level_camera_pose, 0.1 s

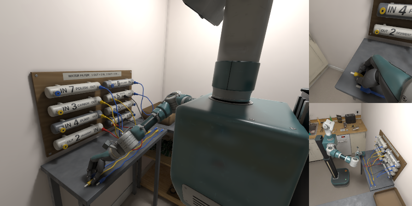R -247 488 488, -25 84 -48, -88 1 48, 1, tips 16 35 125, 16 59 126, 7 45 65, -10 42 58, -22 41 52. Base. Camera 505, 1 27 96, 100 -5 0
R438622372475584452412501548001t500500500i500500500m500500500r500500500l500500500 B500500500

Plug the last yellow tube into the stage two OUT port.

R438621372475584452412501548000t501510497i501490497m500500499r499501498
